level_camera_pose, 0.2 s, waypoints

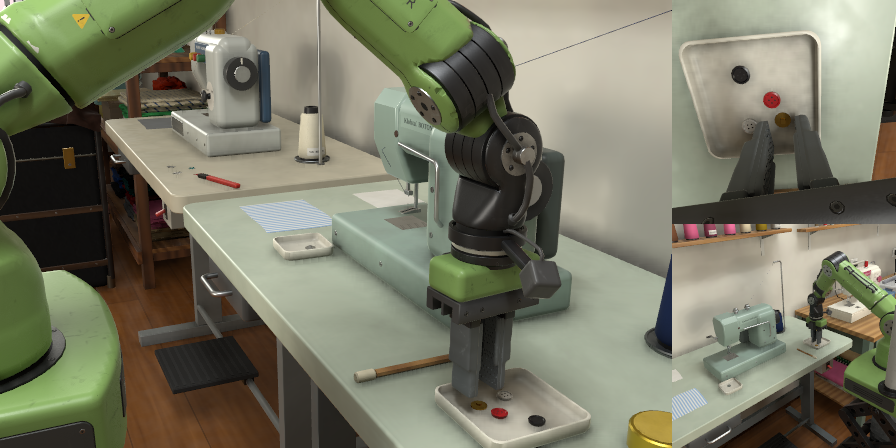R 134 352 649, -1 100 0, -87 -1 -49, 22. Camera 388, 0 29 96, 100 1 0
R534588412499600500413499451022

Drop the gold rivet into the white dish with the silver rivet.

R533591412499600500413499451022
